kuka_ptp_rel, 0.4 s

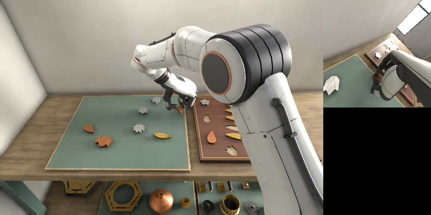R joints -40 38 79 -63 90 90, 619 303 39, -2 1 -100, 45 -89 -2, 7, tips 25 45 155, 26 83 157, 9 65 89, -15 61 80, -31 59 72. Torso joints 377. Base. Camera -35 213 605, 74 19 -65, 22 -97 -4

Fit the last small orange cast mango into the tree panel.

PTP_REL {A1 3.70, A2 -6.82, A3 10.60, A4 2.50, A5 -25.89, A6 -12.05}
GRIP(0.0)
